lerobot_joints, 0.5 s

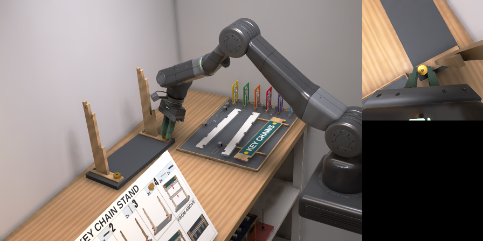R joints 4 64 52 24 57 -80, 746 -36 49, 17 33 -93, 89 -45 0, 24. Torso joints 489. Base. Camera -242 1352 1107, 47 -72 -51, -86 -51 -8
{"j1.pos": 4.4, "j2.pos": 63.8, "j3.pos": 52.3, "j4.pos": 24.0, "j5.pos": 57.5, "j6.pos": -79.7, "grip.pos": 22, "t1.pos": 489.4, "forward.pos": 0.0, "left.pos": 0.0, "turn_left.pos": 0.0}

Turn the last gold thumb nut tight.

{"j1.pos": -1.6, "j2.pos": 58.9, "j3.pos": 67.2, "j4.pos": 5.4, "j5.pos": 32.4, "j6.pos": -12.1, "grip.pos": 0, "t1.pos": 489.1, "forward.pos": 0.0, "left.pos": 0.0, "turn_left.pos": 0.0}
